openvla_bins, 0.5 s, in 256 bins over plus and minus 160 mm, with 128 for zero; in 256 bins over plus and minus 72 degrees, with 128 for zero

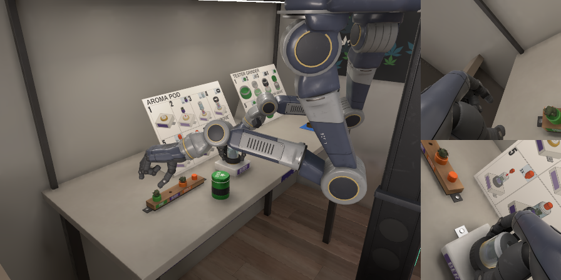R 83 63 1142, 1 93 38, -98 -7 18, 52, tips 15 12 124, 21 78 126, 4 79 125, -12 71 121, -27 74 109. L -160 107 832, -40 85 34, 91 42 1, 25, tips 15 -19 124, 15 -75 126, 6 -44 74, -10 -40 66, -21 -39 60. Base. Camera 550, -1 -92 -39

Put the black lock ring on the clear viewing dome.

127 128 130 129 216 165 98 128 128 128 128 128 128 128 128 128 128 128 128 128 128 128 128 128 128 128 128 128 66 128 128 128 128 128 128 128 128 128 128 128 128 128 128 128 128 128 128
